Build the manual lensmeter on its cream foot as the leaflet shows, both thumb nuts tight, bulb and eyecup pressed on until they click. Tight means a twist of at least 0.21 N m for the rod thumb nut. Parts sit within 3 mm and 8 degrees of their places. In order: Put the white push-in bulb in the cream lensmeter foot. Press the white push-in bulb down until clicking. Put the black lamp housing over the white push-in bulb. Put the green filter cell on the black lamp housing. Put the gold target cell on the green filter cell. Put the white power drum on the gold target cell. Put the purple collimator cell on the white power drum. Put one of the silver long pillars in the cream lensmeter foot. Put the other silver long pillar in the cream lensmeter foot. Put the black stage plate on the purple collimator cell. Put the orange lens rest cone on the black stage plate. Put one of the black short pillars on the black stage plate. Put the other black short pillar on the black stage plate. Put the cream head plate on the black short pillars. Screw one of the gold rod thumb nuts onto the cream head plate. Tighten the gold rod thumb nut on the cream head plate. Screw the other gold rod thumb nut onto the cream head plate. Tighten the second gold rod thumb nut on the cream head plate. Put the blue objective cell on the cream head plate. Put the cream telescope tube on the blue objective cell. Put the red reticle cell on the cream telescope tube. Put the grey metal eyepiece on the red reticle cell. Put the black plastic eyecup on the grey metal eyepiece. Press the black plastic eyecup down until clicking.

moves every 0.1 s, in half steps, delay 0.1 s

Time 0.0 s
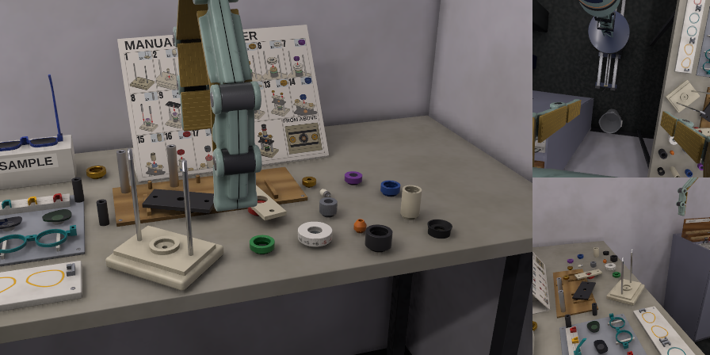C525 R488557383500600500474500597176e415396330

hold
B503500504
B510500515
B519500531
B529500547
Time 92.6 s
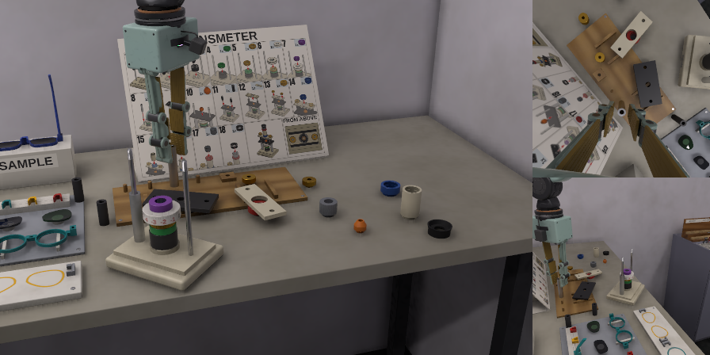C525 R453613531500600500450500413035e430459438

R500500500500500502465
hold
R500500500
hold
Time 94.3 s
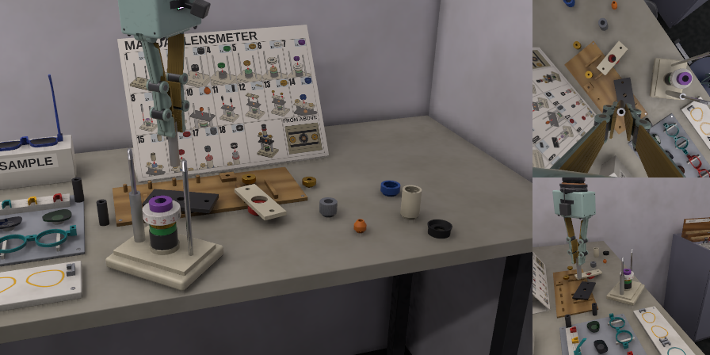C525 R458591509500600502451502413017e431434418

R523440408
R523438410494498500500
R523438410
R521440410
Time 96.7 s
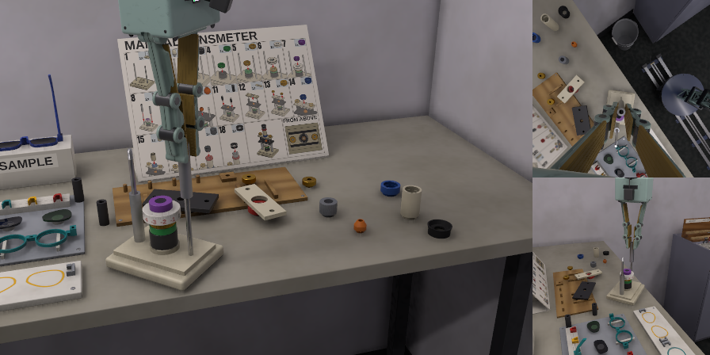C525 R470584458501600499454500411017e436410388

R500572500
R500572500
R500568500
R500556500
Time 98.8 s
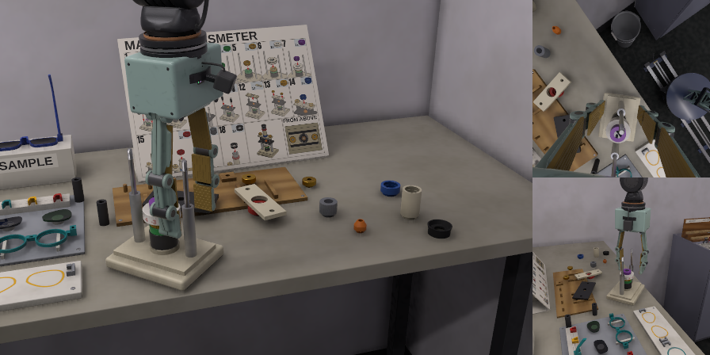C525 R470608458501600499454500411081e443423402

R500442500
R500410498
R500398502
R499394508500496502500
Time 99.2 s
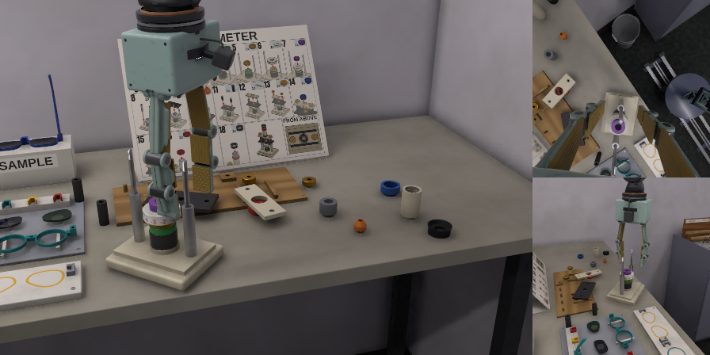C525 R469598458501600500454501411081e440417396

R495402518498490502500
R493434539498478502500
R487470563498468500500
R484506581498466500500
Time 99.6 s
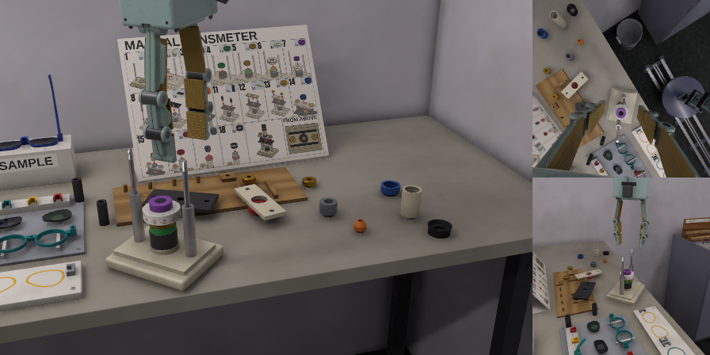C525 R469578462501600500462501408081e435409386

R483528594500472502500
R485548595502484502500
R485560591502494500500
R483570588
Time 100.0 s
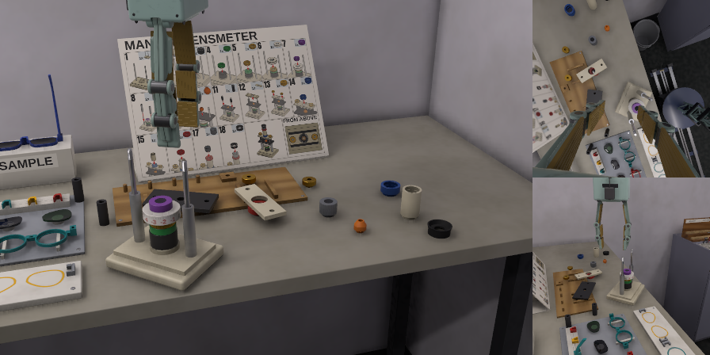C525 R465582480500600499480499402081e434418399

R483576586
R484580577
R485586571
R489594559
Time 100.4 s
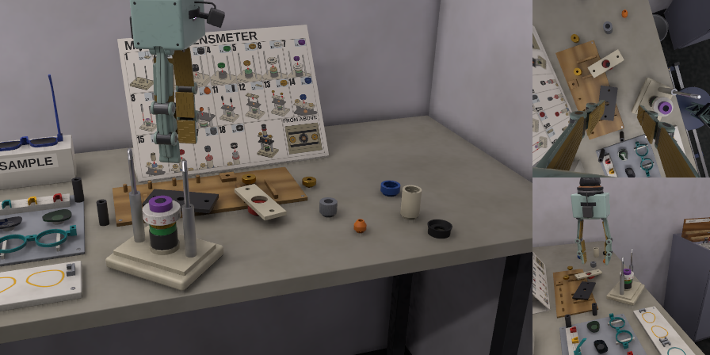C525 R462597497500600497481497402081e434433416

R492596547
R492582529
R495562514
R498534504
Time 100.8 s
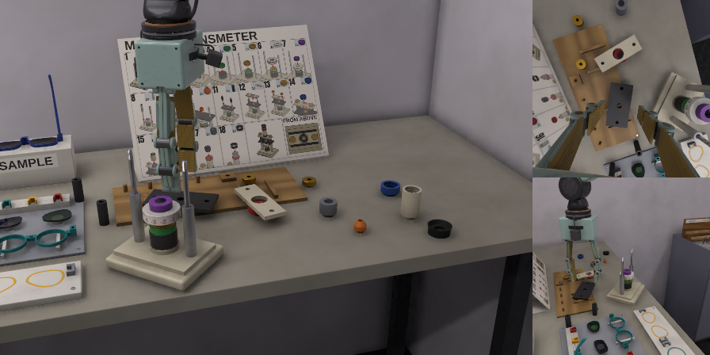C525 R460616507500600498481498402081e435448429

hold
hold
hold
R500512500
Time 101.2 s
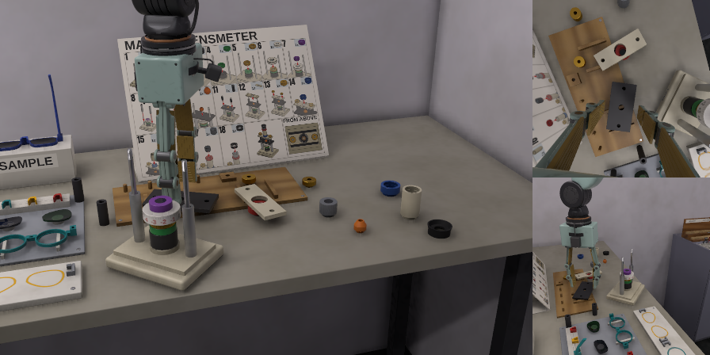C525 R459620508500600499481499402081e436450430

R500524500
R500528500
R500520500
R500508500
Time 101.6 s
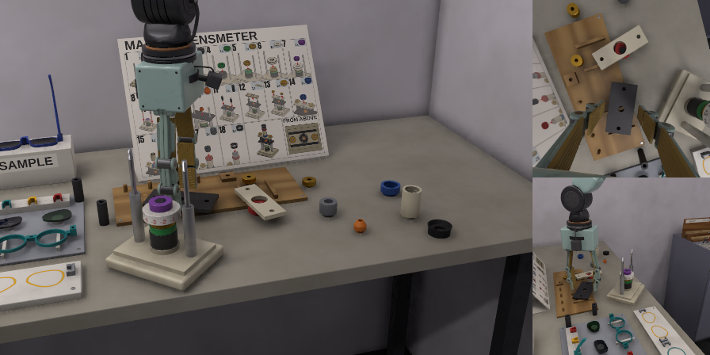C525 R459624508500600500481500402081e436452432

hold
hold
hold
R500500502500500500460
R500500502500500500460
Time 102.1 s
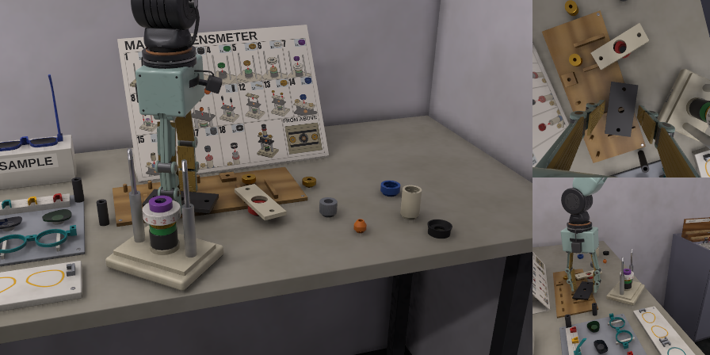C525 R459625507500600500480500402081e436453432

R500500500500500500460
hold
R500500500500500500460
R500500500500500502490
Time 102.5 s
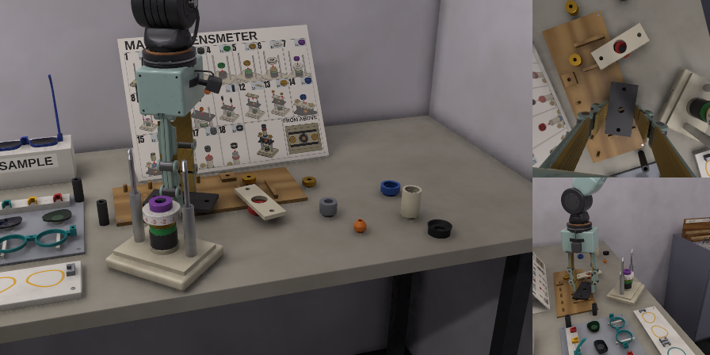C525 R459625508500600500480500402064e436453432

R500500500500500500490
R500500500500500500490
hold
hold
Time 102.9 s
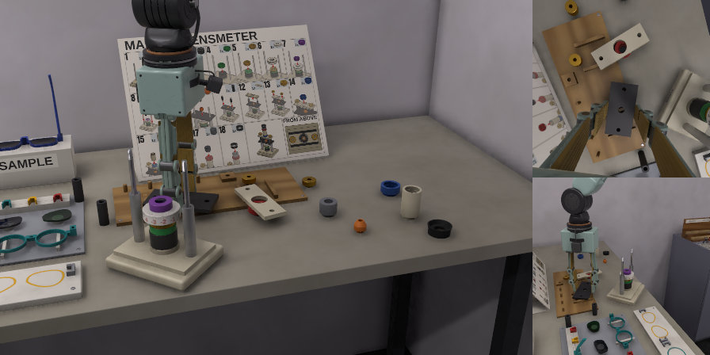C525 R459625508500600500481500402063e436453432

hold
hold
R500476498
R500448496
R501418488500502500500
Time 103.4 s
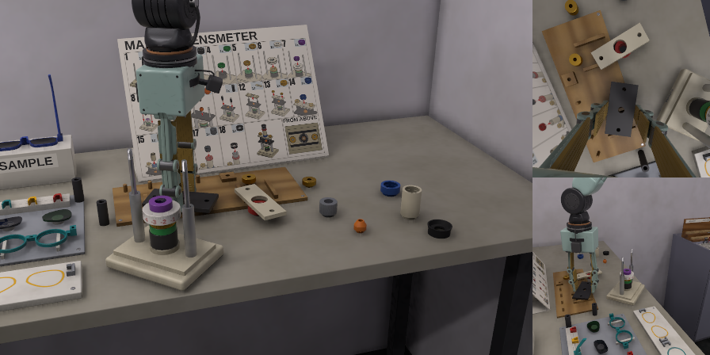C525 R459624508500600500481500402063e436452431

R502408478500504500500
R503406466498506500500
R505408456498508500500
R506414445498508502500
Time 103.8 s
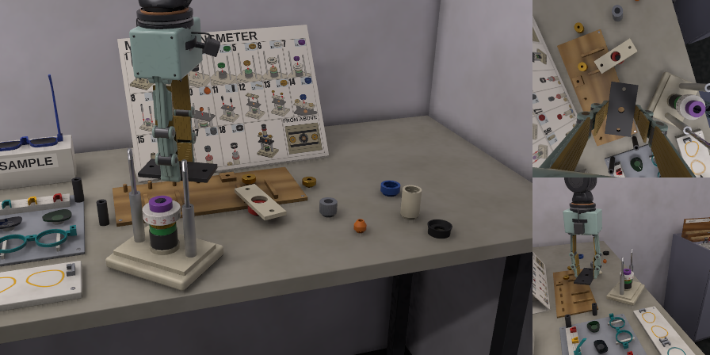C525 R460606503501600501478501402063e434439422

R505418437496510502500
R505424429496510500500
R504432425496512500500
R502438418496514500500
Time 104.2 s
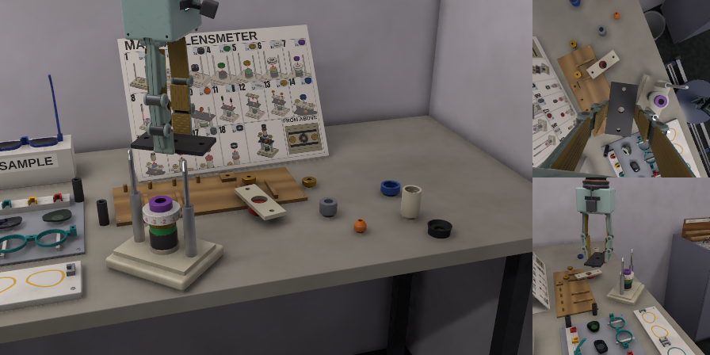C525 R461589491500600502471502404063e433424407

R499446414496516500500
R493464410496518500500
R489484413496518500500
R489510435494514500500
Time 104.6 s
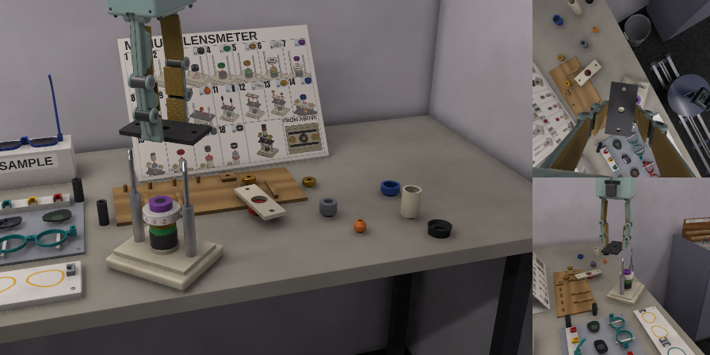C525 R460578473501600502461502408063e430411392

R491526463494510500500
R497524486
R500510494
hold
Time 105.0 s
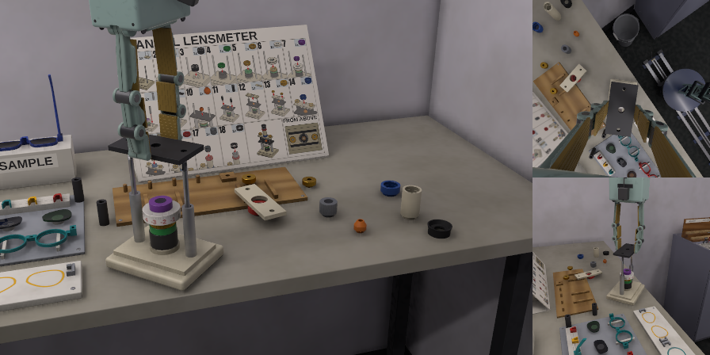C525 R459581464501600500454500411063e430409389

hold
R498506500
R498510500
R498514502
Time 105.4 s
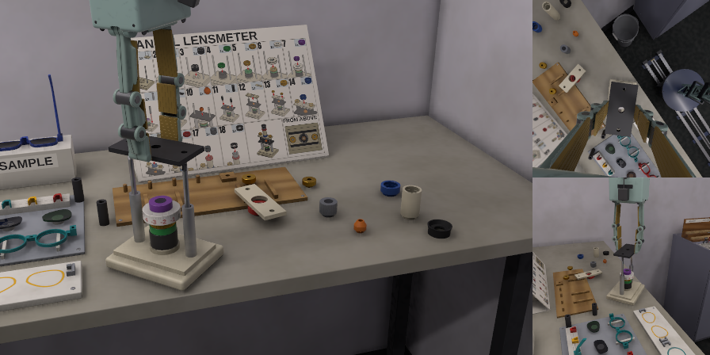C525 R459581463501600499454500411063e430410389

R500514500
hold
hold
hold
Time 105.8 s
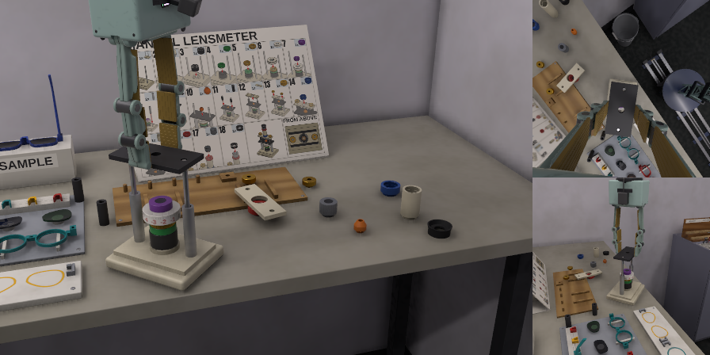C525 R459584464501600499454500411063e430411391

hold
R500518500
R500540500
R500562502
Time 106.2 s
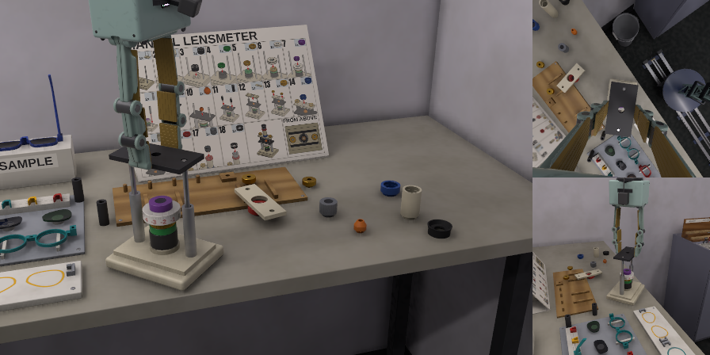C525 R459585463501600499454500411063e431411392

R500568502
R500562500
R500546498
R500522498
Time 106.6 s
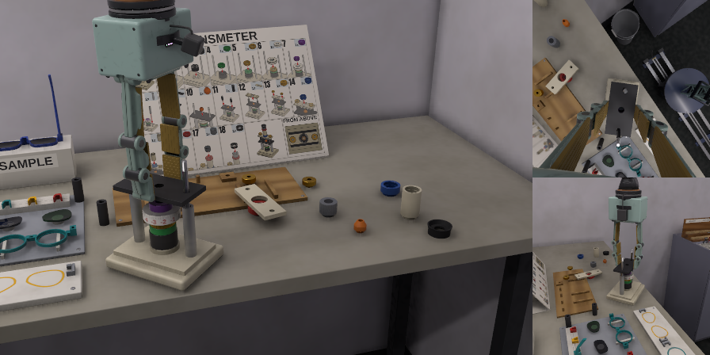C525 R459599464501600499454499411063e434418400

hold
hold
R500504502500500500516
hold
hold
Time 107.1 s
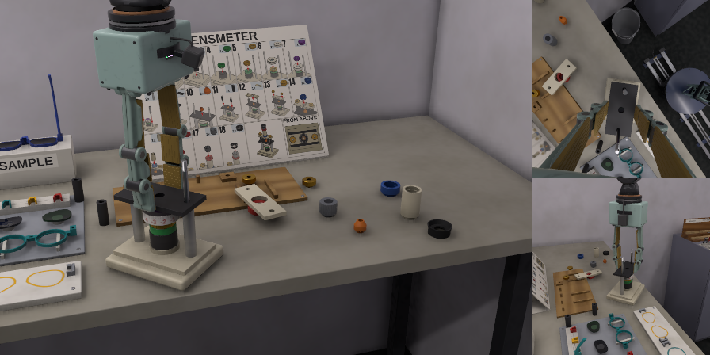C525 R459601463501600499454500411063e434420401

R500504500
hold
hold
hold
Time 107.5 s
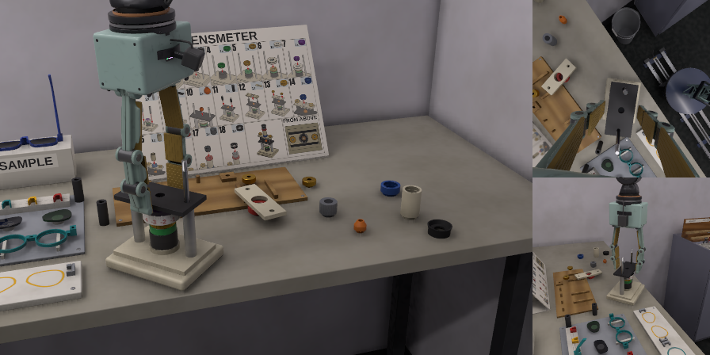C525 R459602464501600499454500411080e434420402

hold
R500472500
R504442502
R517414507500502500500
R533410513
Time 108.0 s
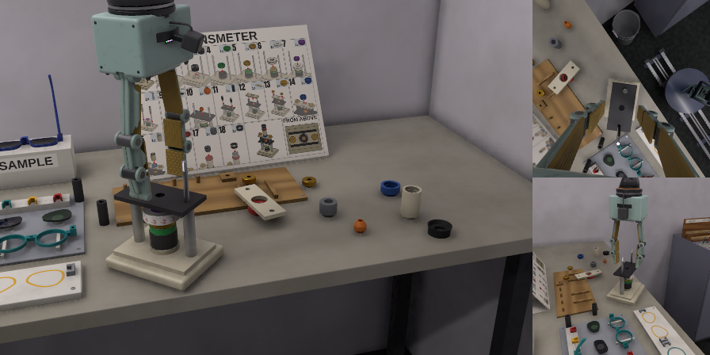C525 R459594464501600500454500411080e433417398

R558420522
R578440526500502500500
R597472531500504500500
R604498528500504500500
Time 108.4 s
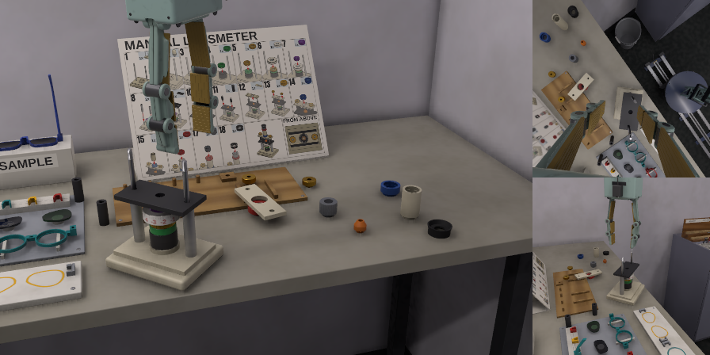C525 R472579469501600500452500412080e435412391

R606520528
R604534526500502500500
R602544524
R602550522502502498500
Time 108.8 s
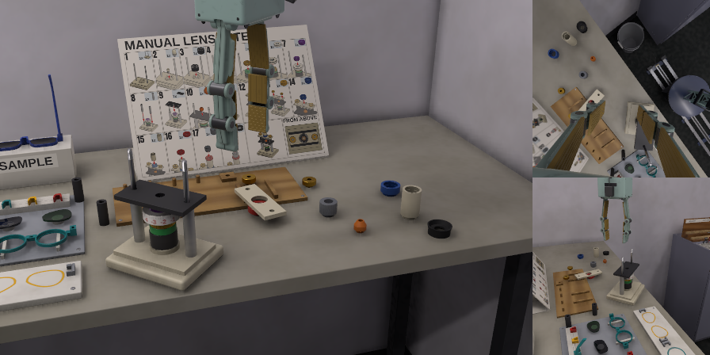C525 R493582474499600499451498413080e448420396

R598552523
R596554523
R594558525
R594562523
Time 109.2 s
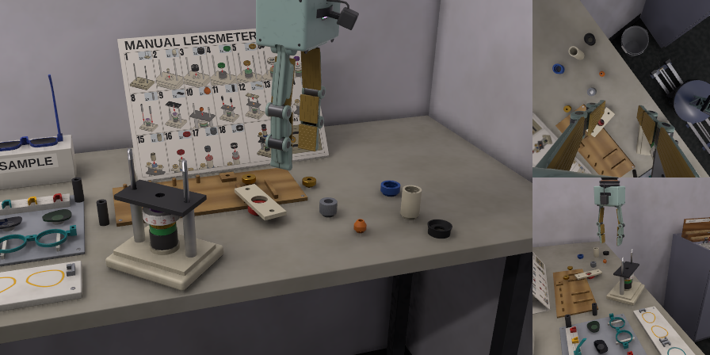C525 R513593479498600499450498413080e462433402

R592566523
R588570523
R578578522
R568582519
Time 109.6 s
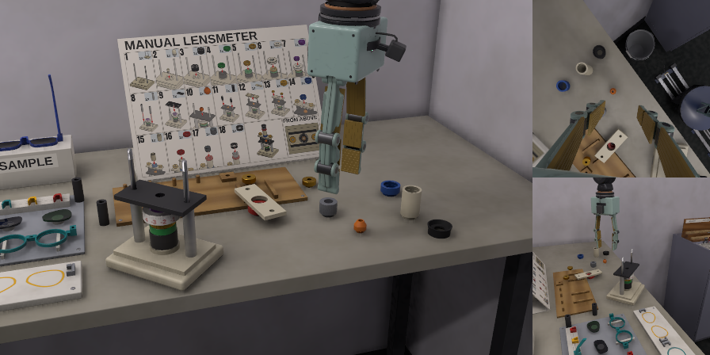C525 R532606484498600499450498413080e476448409

R545574513
R523558506
R508532501
R504512500
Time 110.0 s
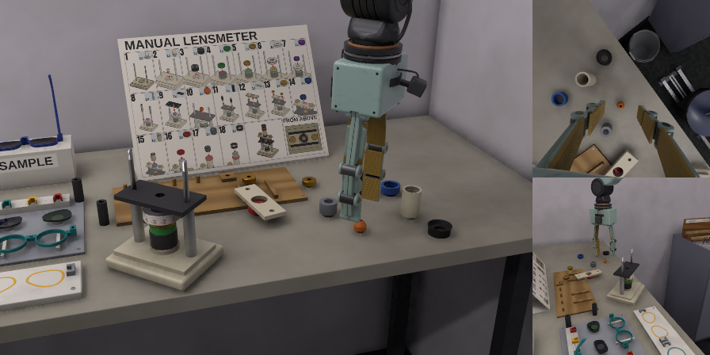C525 R540620486499600499450498413080e484462414

hold
hold
R498520500500502498460
R498536502500502500500
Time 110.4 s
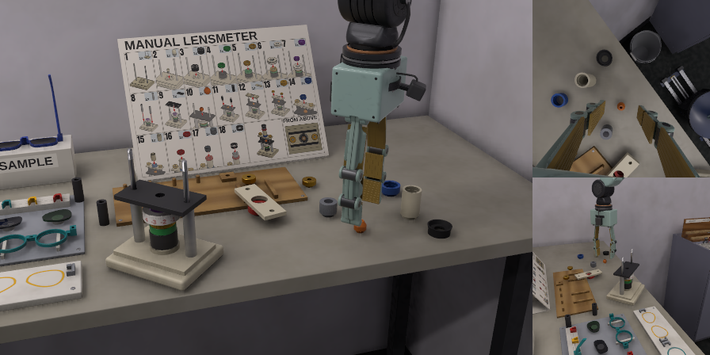C525 R540620486500600500450500413080e484462414

R498542502
R500532500
R500516500
hold
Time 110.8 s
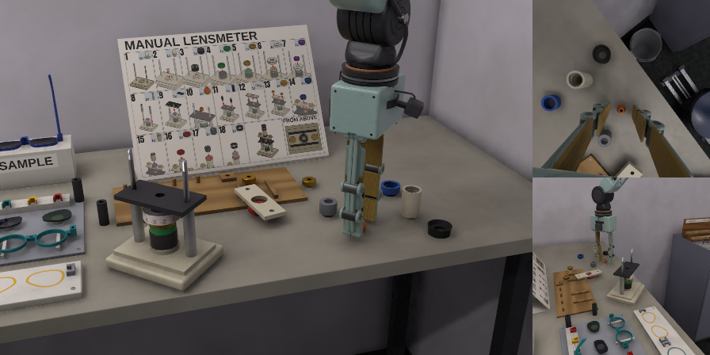C525 R540628487500600500450499414048e485467416

hold
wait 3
R500500500500500500460
hold
hold
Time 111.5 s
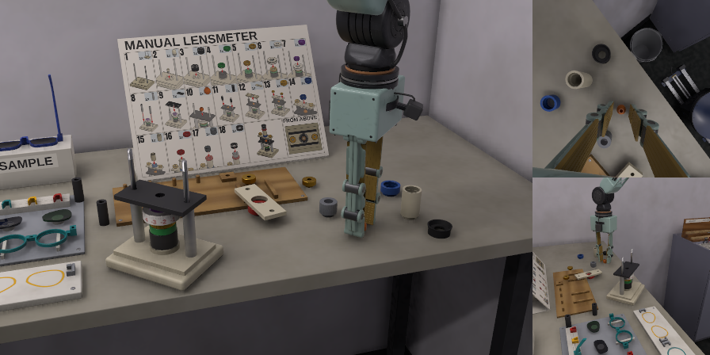C525 R540628487500600500450500414040e485467416

hold
hold
hold
hold
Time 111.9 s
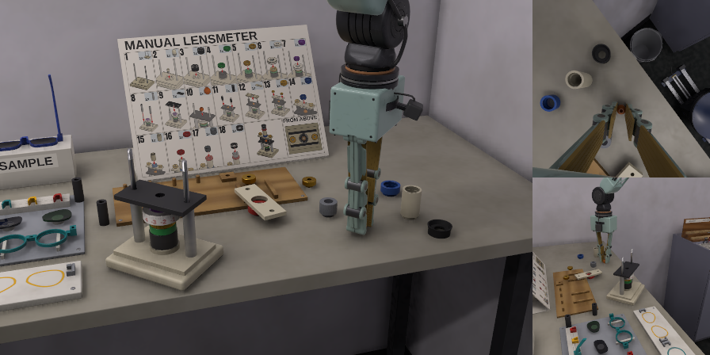C525 R540628487500600500450500414020e485467416

hold
R488474497
R473450494
R443438486
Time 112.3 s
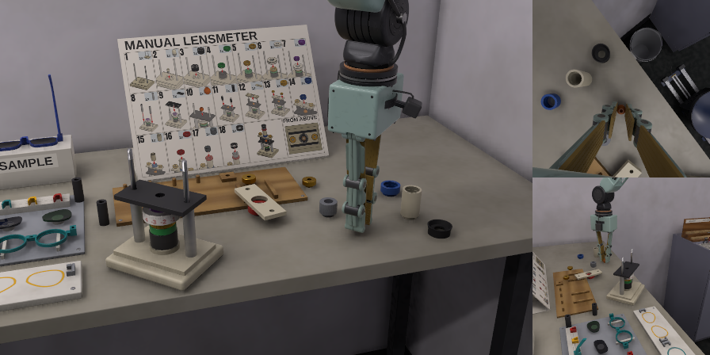C525 R538625486500600500450500414020e484465415

R414450481
R394458478498502500500
R392458480498506502500
R392460484496508504500
